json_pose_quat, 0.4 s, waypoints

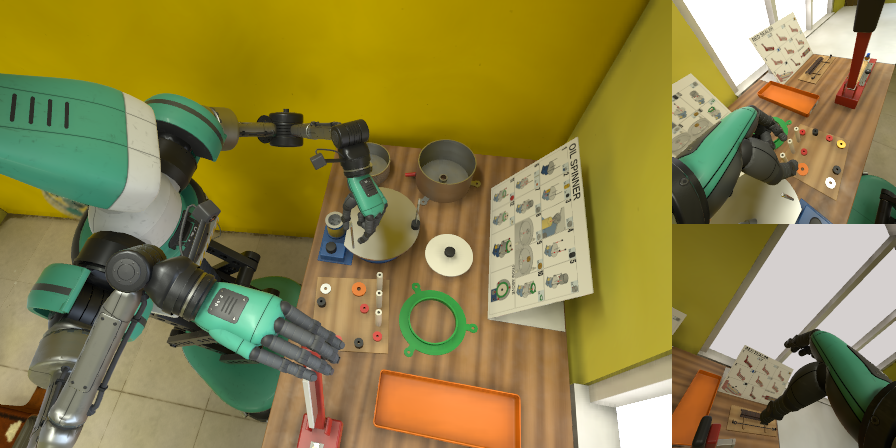R 452 -219 571, 49 -9 -87, 85 -15 50, 96, tips 15 -12 123, 21 106 124, 4 106 125, -13 107 122, -28 104 102. L 447 105 281, -25 -34 -91, -81 58 1, 19, tips 15 -23 124, 15 -71 125, 6 -44 74, -10 -40 66, -21 -39 60. Base. Camera 574 -343 1129, -18 47 -86, 97 22 -8
{"right": {"position": [0.452, -0.219, 0.571], "rotation": [0.199, 0.740, 0.621, 0.165], "gripper": 0.096, "thumb": [0.015, -0.012, 0.123], "index": [0.021, 0.106, 0.124], "middle": [0.004, 0.106, 0.125], "ring": [-0.013, 0.107, 0.122], "little": [-0.028, 0.104, 0.102]}, "left": {"position": [0.447, 0.105, 0.281], "rotation": [0.192, 0.446, -0.869, 0.095], "gripper": 0.019, "thumb": [0.015, -0.023, 0.124], "index": [0.015, -0.071, 0.125], "middle": [0.006, -0.044, 0.074], "ring": [-0.010, -0.040, 0.066], "little": [-0.021, -0.039, 0.060]}, "base": [0.000, 0.000, 0.000]}

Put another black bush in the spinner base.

{"left": {"position": [0.388, 0.042, 0.153], "rotation": [0.185, 0.500, -0.839, 0.108], "middle": [0.006, -0.043, 0.074]}}
